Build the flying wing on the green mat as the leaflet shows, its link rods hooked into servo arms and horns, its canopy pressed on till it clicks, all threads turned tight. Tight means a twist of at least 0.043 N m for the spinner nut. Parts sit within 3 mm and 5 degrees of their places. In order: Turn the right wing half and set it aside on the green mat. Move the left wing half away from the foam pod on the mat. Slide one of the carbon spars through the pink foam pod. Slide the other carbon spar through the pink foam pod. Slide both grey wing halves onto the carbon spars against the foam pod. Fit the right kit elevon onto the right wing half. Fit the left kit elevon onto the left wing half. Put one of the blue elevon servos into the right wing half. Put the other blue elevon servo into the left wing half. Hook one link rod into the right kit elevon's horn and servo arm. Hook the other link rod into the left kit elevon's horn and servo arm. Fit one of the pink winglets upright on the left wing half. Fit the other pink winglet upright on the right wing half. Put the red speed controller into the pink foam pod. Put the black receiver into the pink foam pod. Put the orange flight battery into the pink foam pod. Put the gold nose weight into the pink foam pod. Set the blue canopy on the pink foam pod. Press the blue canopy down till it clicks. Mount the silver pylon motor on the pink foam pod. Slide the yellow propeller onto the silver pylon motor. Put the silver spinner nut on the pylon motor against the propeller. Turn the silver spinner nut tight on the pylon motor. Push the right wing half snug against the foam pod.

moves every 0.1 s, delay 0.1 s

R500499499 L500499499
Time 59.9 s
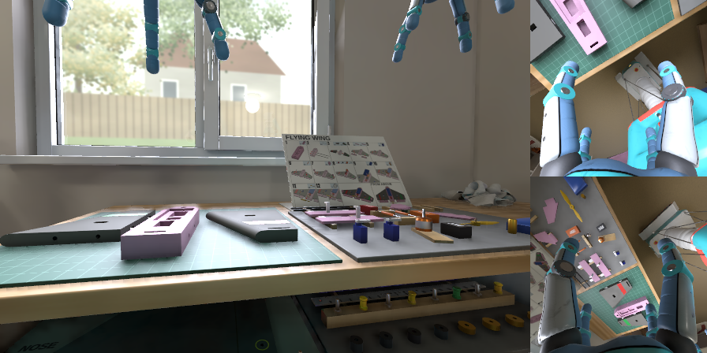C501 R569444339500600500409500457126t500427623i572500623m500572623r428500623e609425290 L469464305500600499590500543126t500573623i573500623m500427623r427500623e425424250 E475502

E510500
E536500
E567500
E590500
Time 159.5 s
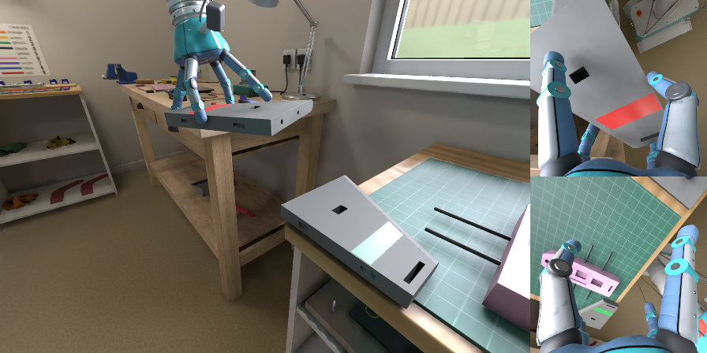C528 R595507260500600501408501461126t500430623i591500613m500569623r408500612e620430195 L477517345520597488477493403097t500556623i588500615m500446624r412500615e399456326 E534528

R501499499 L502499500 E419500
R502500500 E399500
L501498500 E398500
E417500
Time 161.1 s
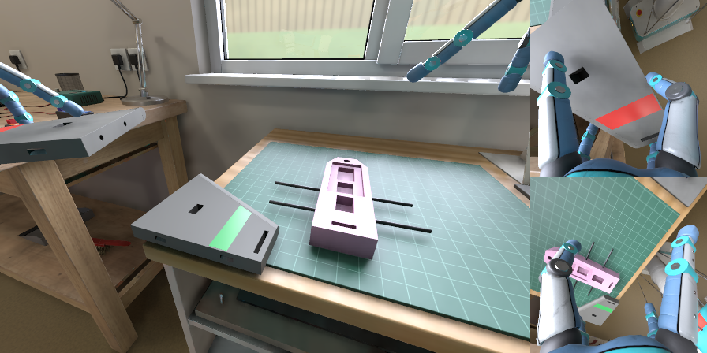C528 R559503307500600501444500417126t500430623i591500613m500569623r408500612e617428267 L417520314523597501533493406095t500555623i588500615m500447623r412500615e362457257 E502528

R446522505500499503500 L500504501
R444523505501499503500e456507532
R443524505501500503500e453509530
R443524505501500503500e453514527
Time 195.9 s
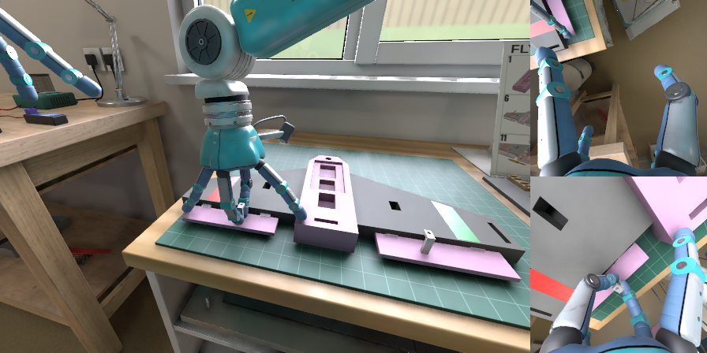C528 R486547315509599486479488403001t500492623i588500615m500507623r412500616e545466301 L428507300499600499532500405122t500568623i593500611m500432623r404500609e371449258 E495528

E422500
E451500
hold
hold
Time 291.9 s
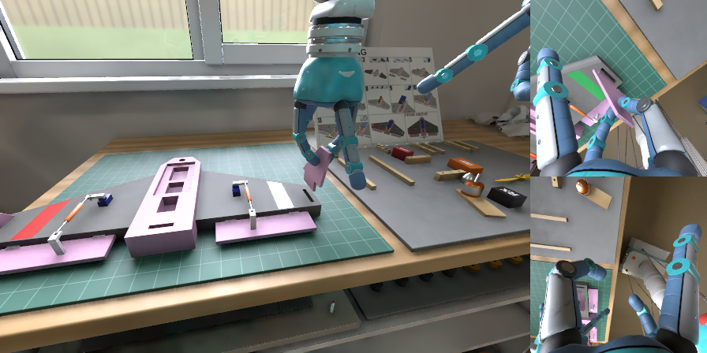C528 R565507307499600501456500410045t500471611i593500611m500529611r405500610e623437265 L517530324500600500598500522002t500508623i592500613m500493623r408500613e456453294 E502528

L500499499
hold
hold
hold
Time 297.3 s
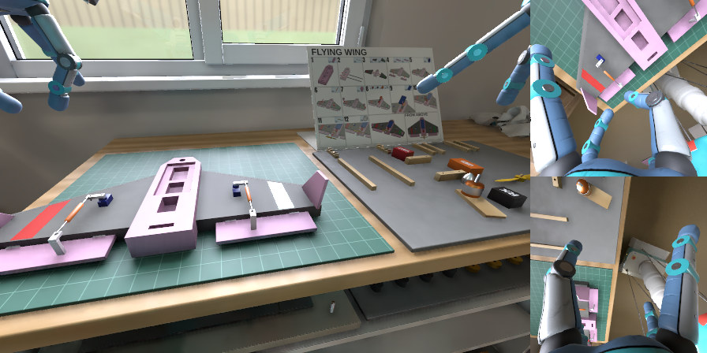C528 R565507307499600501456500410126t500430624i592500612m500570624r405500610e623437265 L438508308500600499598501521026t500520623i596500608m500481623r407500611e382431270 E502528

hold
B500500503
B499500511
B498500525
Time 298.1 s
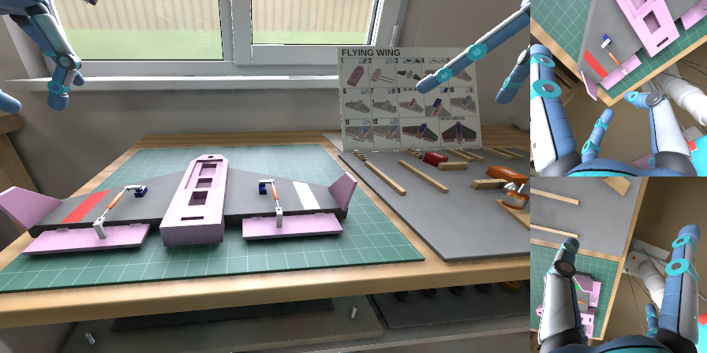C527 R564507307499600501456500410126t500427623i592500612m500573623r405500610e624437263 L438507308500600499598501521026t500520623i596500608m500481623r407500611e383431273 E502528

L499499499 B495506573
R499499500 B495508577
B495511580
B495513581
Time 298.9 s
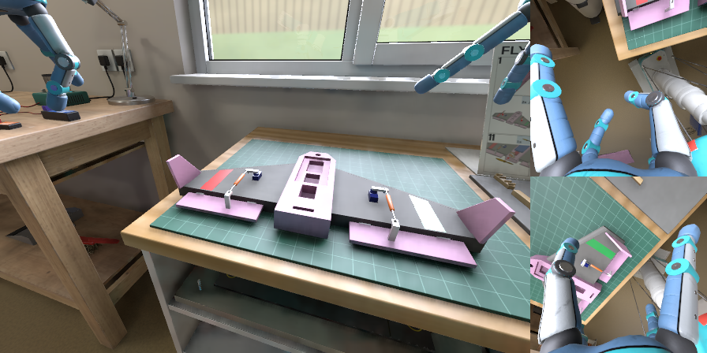C527 R564507307499600501456500410126t500427623i592500612m500573623r405500610e623437263 L438507308500600499598500521026t500520623i596500608m500481623r407500611e382431273 E502528

B499524550
B501525536
R501499499 B503527523
L500499500
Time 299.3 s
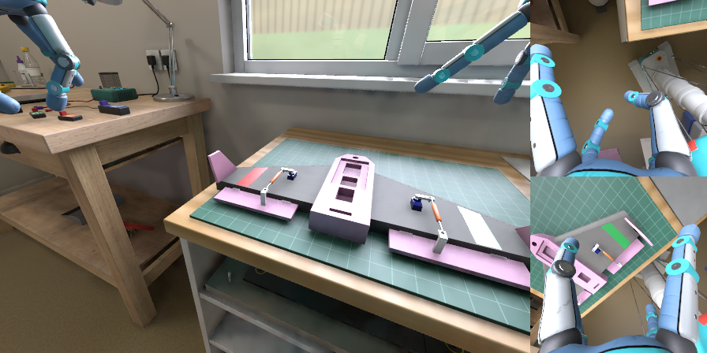C527 R564507307499600501456500410126t500427623i592500612m500573623r405500610e623437264 L438507308500600499598500521026t500520623i596500608m500481623r407500611e382431272 E502528

hold
L501498499
hold
hold
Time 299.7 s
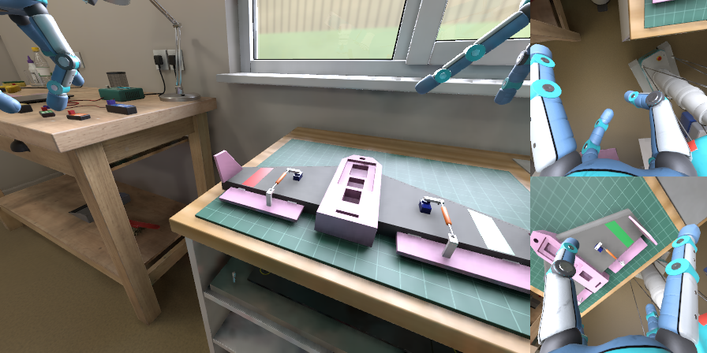C528 R564507307499600501456500410126t500427623i592500612m500573623r405500610e622437265 L438507308500600499598501521026t500520623i596500608m500481623r407500611e381431270 E502528

hold
hold
R500498498
hold
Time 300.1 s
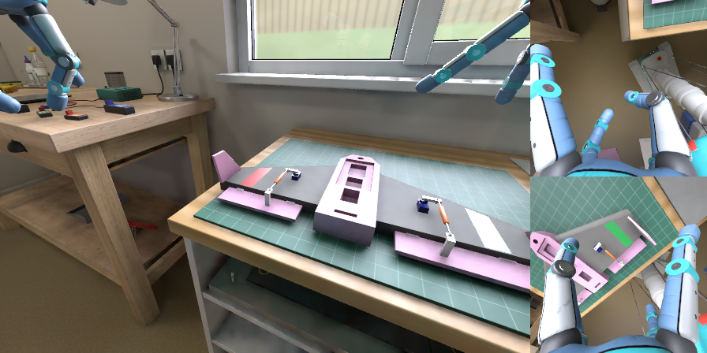C528 R564507307499600501456500410126t500427623i592500612m500573623r405500610e623437265 L438507308500600499598501521026t500520623i596500608m500481623r407500611e381431270 E502528

hold
R503488499500499500500t500508500m500491500 B500500500
R509479499500496500500t500512500m500488500
R525485496501488500500t500511500m500489500
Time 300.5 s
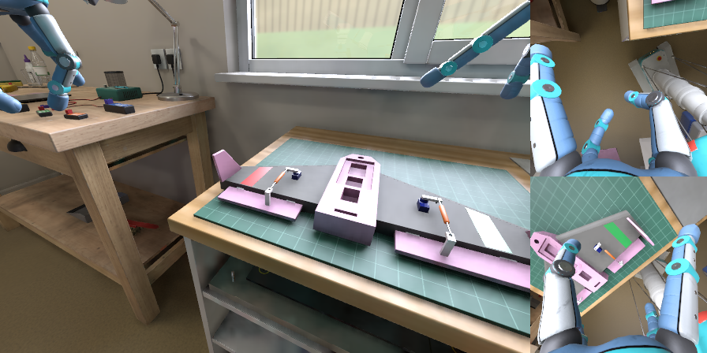C528 R565504306499600500457500410122t500432624i592500612m500567624r405500610e623436263 L438508308500600498598501521026t500520623i596500608m500481623r407500611e381431271 E502528

R545500497501480500500t500509500m500489500
R558510498500475499500t500506500m500489500 L502499502
R561511496500473499500t500505500m500489500
R560510495501471499500t500505500m500489500 L499498497
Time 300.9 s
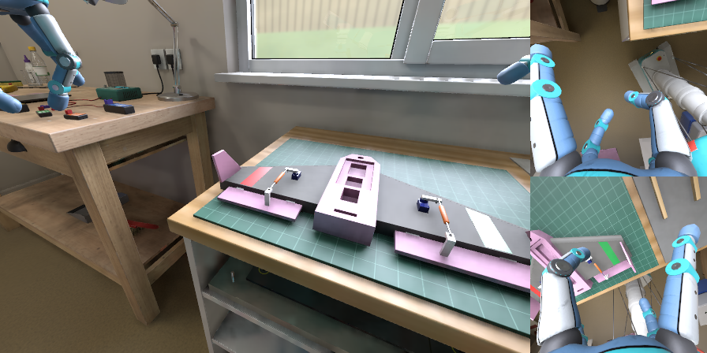C528 R585505306499600500486500401096t500444624i592500612m500554623r405500610e632439253 L438508308500600499598501521026t500520623i596500608m500481623r407500611e381431270 E502528

R560511496501471499500t500506500m500489500
R560512498500471499500t500507500m500489500e512507473
R560512497500471500500t500508500m500488500e509505476
R560511496501472500500t500508500m500488500e507505480
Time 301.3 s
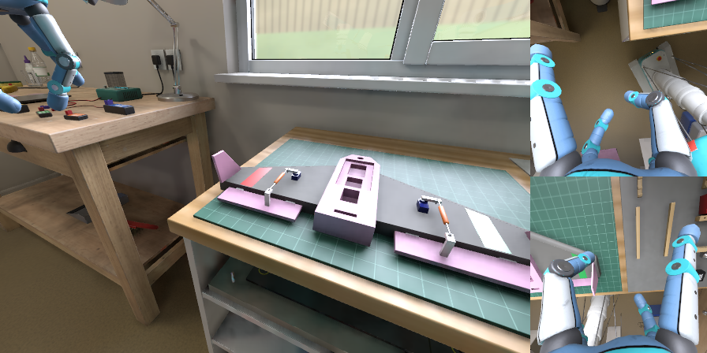C528 R611510305499600500529501404076t500451624i592500612m500541623r405500610e640444240 L438508308500600499598501521026t500520623i596500608m500481623r407500611e381431270 E502528

R561512496501472499500t500508500m500488500
R561512497501471499500t500510500m500492500
R560512497500471499500t500512500m500494500
R560512496500471499500t500513499m500496499
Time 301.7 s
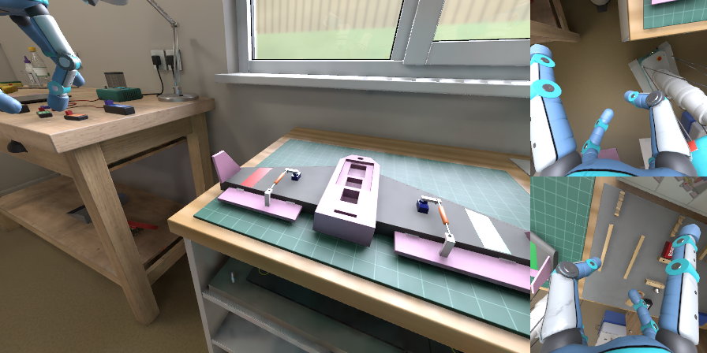C528 R638516304498600501565502424053t500462624i592500612m500529624r405500610e642447233 L438508308500600499598500521026t500520623i596500608m500481623r407500611e381431270 E502528

R559512497501472499500t500503499m500495499r499500499
R552514497501475499500t500502499i502500498m500493498r501500500
R542518497500479499500t500501500i504500496m500499500r499500499
R530522498500485499500t500505499i503500498m500498499r499500499
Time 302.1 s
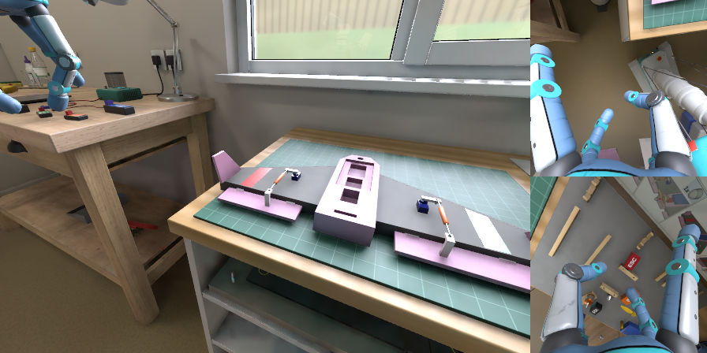C528 R662523303499600500589502454040t500470623i592500612m500523622r407500611e643450235 L438508308500600499598501521026t500520623i596500608m500481623r407500611e381431270 E502528

R519525499500491500500i502500498r499500499
R509528499500495500500t500501500i504500496m500502500r497500497
R503529500t500501500i502500499m500498500r498500498e498509509
R500526500t500501501i503500498m500503501r496500497e498507509
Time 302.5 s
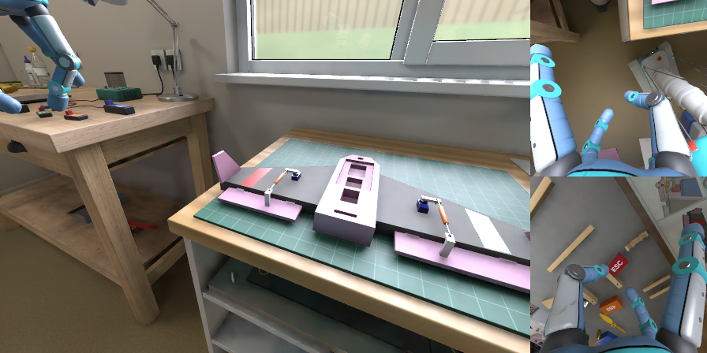C528 R669535303498600500594502466036t500473622i594500610m500523622r407500612e643456240 L438508308500600499598501521026t500520623i596500608m500481623r407500611e381431270 E502528

R499520500t500501500i499500500m500498500r497500497
R499511499t500501501i500500499m500502501r497500497
Ri501500499m500502501r498500498
hold
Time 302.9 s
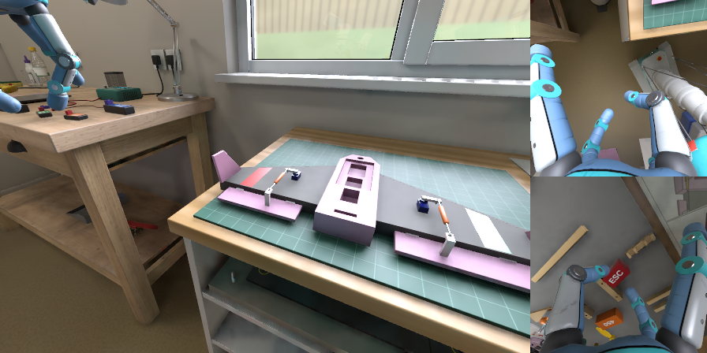C528 R669542303499600500594501466036t500474623i595500609m500523623r405500609e642458243 L438507308500600499598501521026t500520623i596500608m500481623r407500611e381431270 E502528

R500498499
hold
hold
hold
R500498500
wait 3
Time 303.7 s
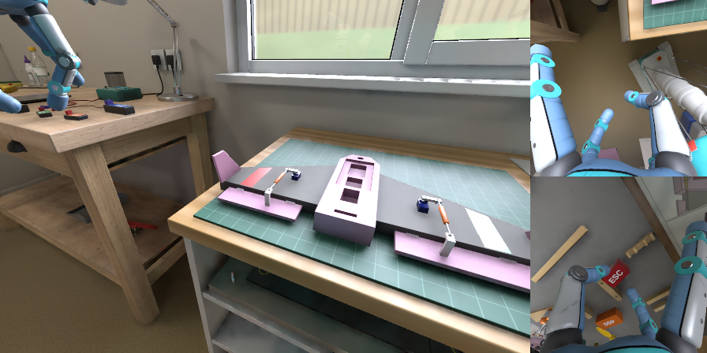C528 R669542303499600500594501466037t500475623i596500608m500525623r404500609e642458243 L438507308500600499598501521026t500520623i596500608m500481623r407500611e381431270 E502528

R498503498499496499500
R497507496499493499500
R498510496499494500500
R499510497499497500500
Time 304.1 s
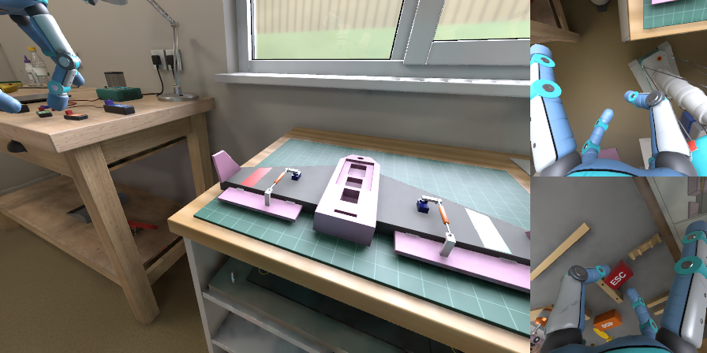C528 R668544303499600499596500472037t500475623i596500608m500525623r404500609e642459243 L438508308500600499598501521026t500520623i596500608m500481623r407500611e381431270 E502528

hold
R500501499500499500500
R500499499t500505500m500495500
Rt500506500
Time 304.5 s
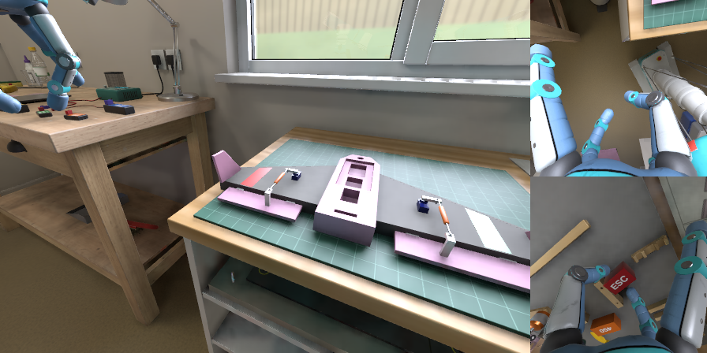C528 R668547302499600498596500474037t500475623i596500608m500525623r404500609e642460244 L438507308500600499598501521026t500520623i596500608m500481623r407500611e381431270 E502528

Rt500506500m500494500
Rt500506500m500494500
Rt500506500m500494500
Rt500506500m500494500
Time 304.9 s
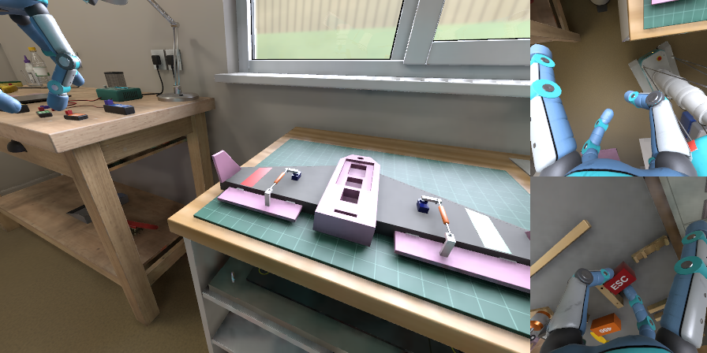C528 R668547302499600498597500474022t500483624i596500608m500519624r404500609e642460244 L438507308500600499598501521026t500520623i596500608m500481623r407500611e381431270 E502528

Rt500503498m500496498
Rt500503498i497500503m500494497r503500503
Ri495500504r505500504
Rt500503498i495500504m500495497r505500504
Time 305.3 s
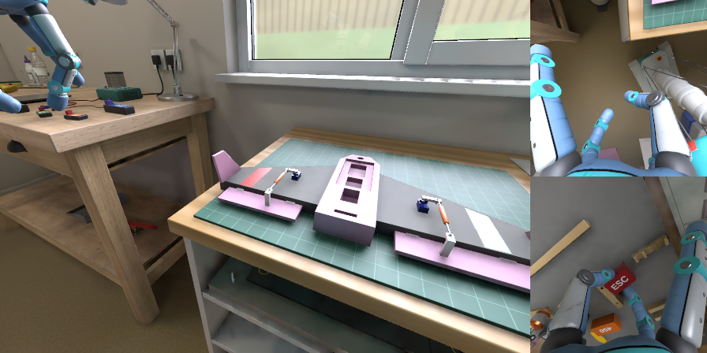C528 R668547302499600498596500474020t500483624i595500609m500517624r405500609e642460244 L438507308500600499598501521026t500520623i596500608m500481623r407500611e381431270 E502528

hold
Ri497500503m500496498r503500502
hold
R500496500
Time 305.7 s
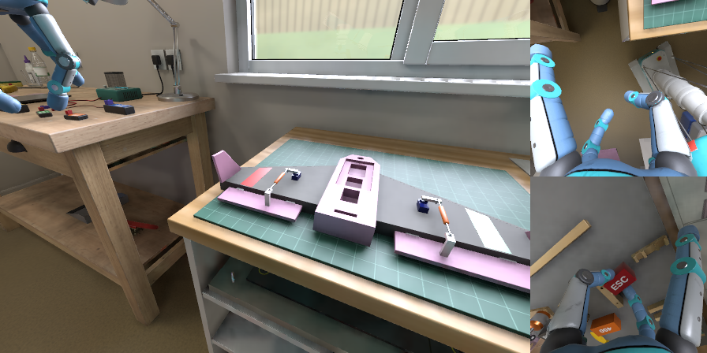C528 R668547302499600498596500474021t500483623i591500613m500517623r410500613e642460244 L438507308500600499598501521026t500520623i596500608m500481623r407500611e381431270 E502528

R500486500i500500499r502500501
R499474500
R495459501
R488451501500501500500i499500501
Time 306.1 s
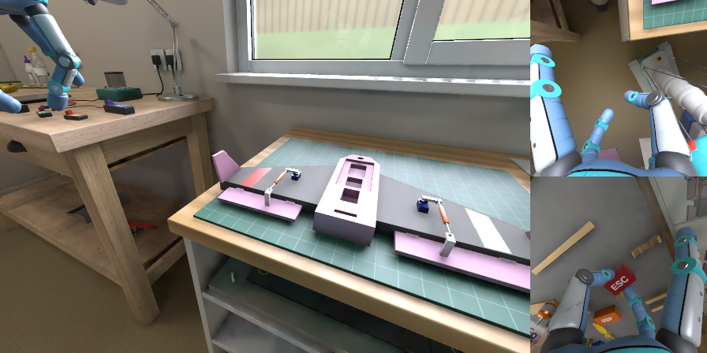C528 R668539302499600498597500474021t500483623i589500614m500517623r412500615e642458242 L438507308500600499598501521026t500520623i596500608m500481623r407500611e381431270 E502528

R471457505
R453470509500502500500
R442485511500503500500
R439495511500503500500
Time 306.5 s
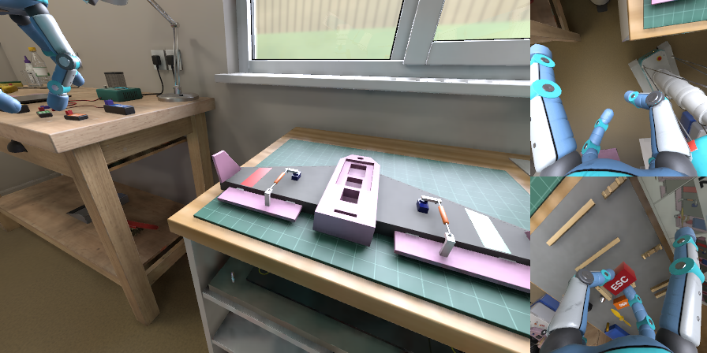C528 R653524305500600499596500471021t500483623i589500615m500517623r412500615e643451237 L438507308500600499598501521026t500520623i596500608m500481623r407500611e381431270 E502528

R437499511e495494512
R437499511501502501500
R437499512501503501500
R438499511500503500500
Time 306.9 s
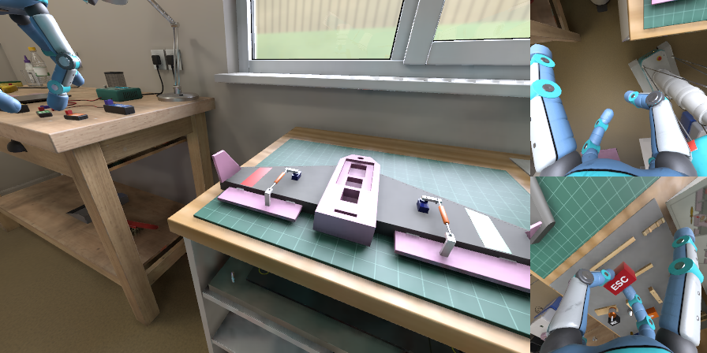C528 R626523310500600499595500468021t500483623i588500615m500517623r412500615e641448241 L438507308500600499598501521026t500520623i596500608m500481623r407500611e381431270 E502528

R438499511500503500500
R438499511e483497534
R437499511500502501500e480496535
R437499511500503501500e476497537
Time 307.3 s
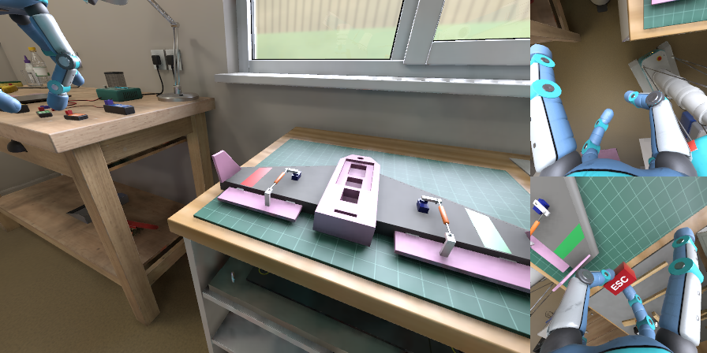C528 R598524315500600499594499465021t500483623i588500615m500517623r412500615e635448254 L438507308500600499598501521026t500520623i596500608m500481623r407500611e381431270 E502528

R437499510500503501500
R438499511500503500500
R438499511501502500500
R438499511501502501500
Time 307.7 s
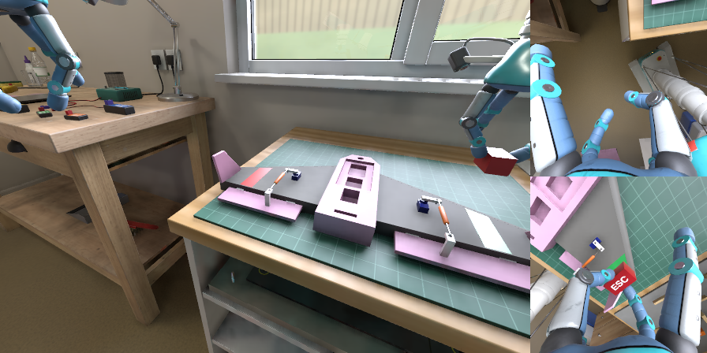C528 R571524319500600499592499461021t500483623i588500615m500517623r412500615e623447270 L438508308500600499598501521026t500520623i596500608m500481623r407500611e381431270 E502528

R438498511500503501500
R440499510e455502530
R446502509501502500500e456502525
R455507507501502500500e463506519
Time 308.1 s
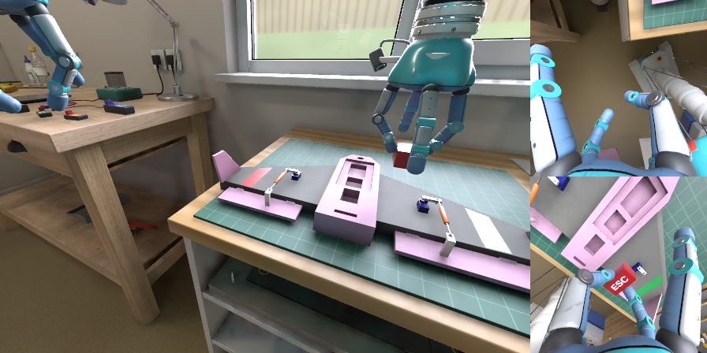C528 R544524324500600499591500458021t500483623i588500615m500517623r412500615e605449284 L438508308500600499598501521026t500520623i596500608m500481623r407500611e381431270 E502528

R471516504e474513514
R484524502e485516509
R494525501e492516506
R499521500e497512503
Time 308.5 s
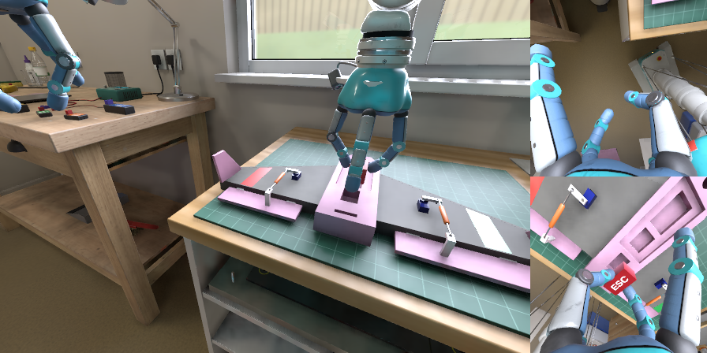C528 R533533326500600500590500457021t500483623i588500615m500517623r412500615e592453291 L438507308500600499598501521026t500520623i596500608m500481623r407500611e381431270 E502528

R501512499
hold
hold
hold
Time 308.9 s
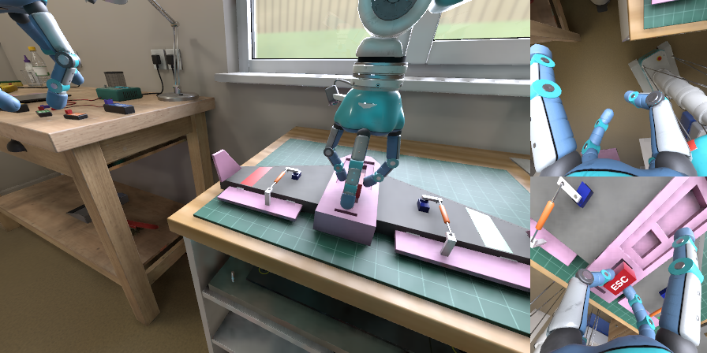C528 R533537326500600500590500457021t500483623i588500615m500517623r412500615e591456291 L438507308500600499598501521026t500520623i596500608m500481623r407500611e381431270 E502528

hold
R499502500
R498506500499500499500
R499509499
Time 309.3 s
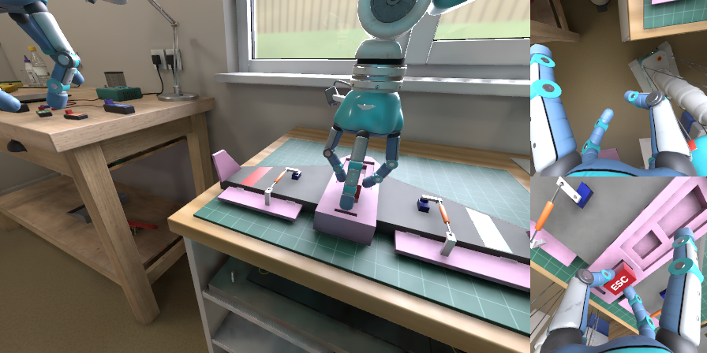C528 R533538326500600500590500457021t500483623i588500615m500517623r412500615e591457292 L438507308500600499598501521026t500520623i596500608m500481623r407500611e381431270 E502528

R500508499
R500507499
R500507499
hold
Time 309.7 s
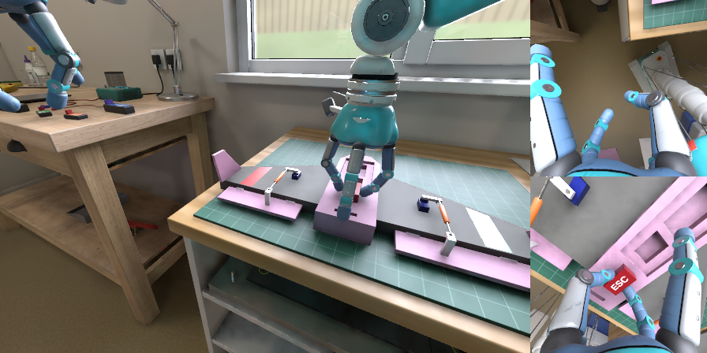C528 R533542326501600499590499457021t500483623i588500615m500517623r412500615e590459292 L438507308500600499598501521026t500520623i596500608m500481623r407500611e381431270 E502528

hold
R500500499
hold
Rt500502499m500497499
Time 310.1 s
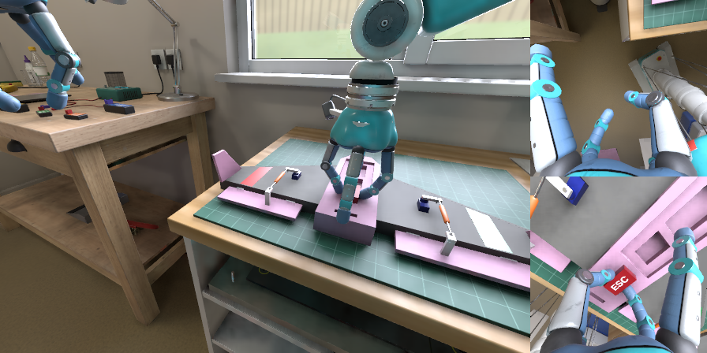C528 R533543326501600499590499457020t500484623i588500615m500518623r412500615e590460292 L438507308500600499598501521026t500520623i596500608m500481623r407500611e381431270 E502528

Rt500501500m500499500
Rt500499500m500501500
Rt500498500m500502500
Rt500497500m500503500
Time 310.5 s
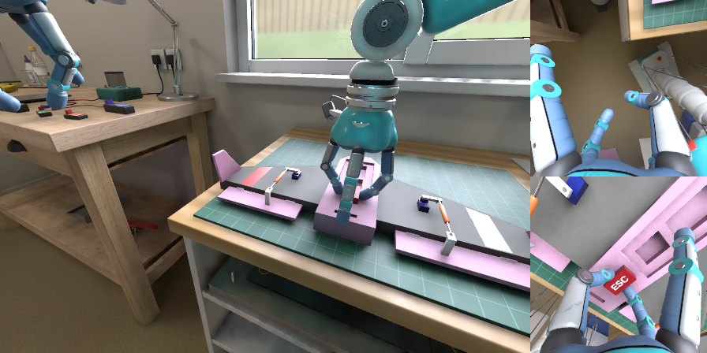C528 R533543326501600499590499457022t500483623i588500615m500518623r412500615e590460292 L438507308500600499598501521026t500520623i596500608m500481623r407500611e381431270 E502528

hold
hold
Rt500499500
R500497500m500501500
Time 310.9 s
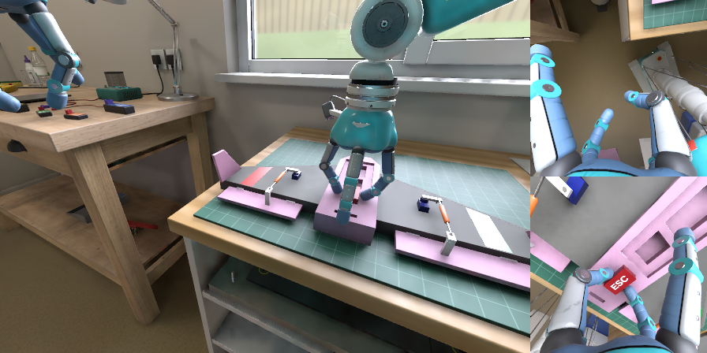C528 R533543326501600499590499457026t500481623i588500615m500520623r412500615e590460292 L438507308500600499598501521026t500520623i596500608m500481623r407500611e381431270 E502528

R500487500
R501473499t500496500i502500499m500504500r498500499
R507460495t500494500i505500496m500505500r495500497
R516454490i506500495r495500496
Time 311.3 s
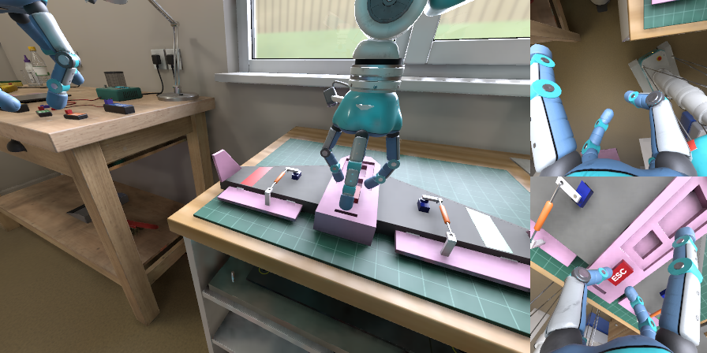C528 R533536326501600499590499457031t500478623i590500614m500522623r411500614e591457292 L438507308500600499598501521026t500520623i596500608m500481623r407500611e381431270 E502528

R531462481r495500496
R544477471i506500495r496500497e544479473
R551489466e548486468
R553495465i503500497r498500499e549492463
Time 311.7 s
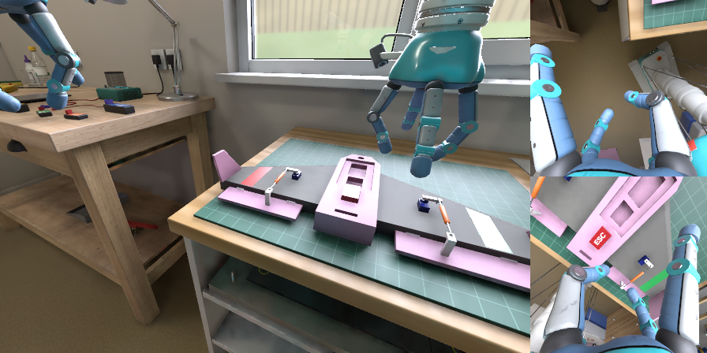C528 R548522317501600500590499457038t500474623i593500611m500526623r405500609e605447284 L438507308500600499598500521026t500520623i596500608m500481623r407500611e381431270 E502528

R553498465i502500498e546495459
R553499465e544497454
R553499465i501500499r499500499e540499450
R553499465e536500446
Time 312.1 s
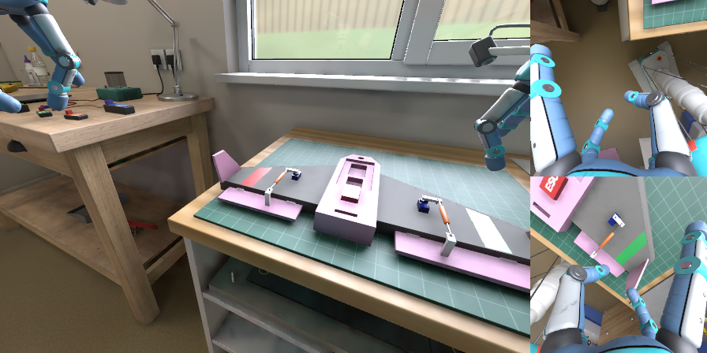C528 R571522302500600499590499457038t500474623i596500609m500526623r405500610e625444266 L438507308500600499598501521026t500520623i596500608m500481623r407500611e381431270 E502528

R553499465
R553498466
R554498466
R554499465
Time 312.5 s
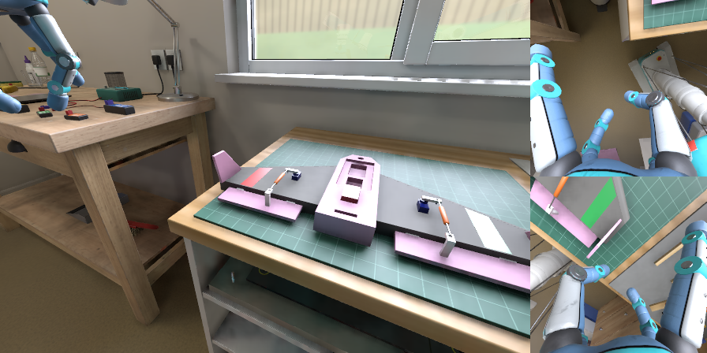C528 R595522287500600499590500457038t500474623i596500608m500526623r405500610e640445240 L438508308500600499598501521026t500520623i596500608m500481623r407500611e381431270 E502528

R554499465
R554498466
R553498466
R553499466e492506447
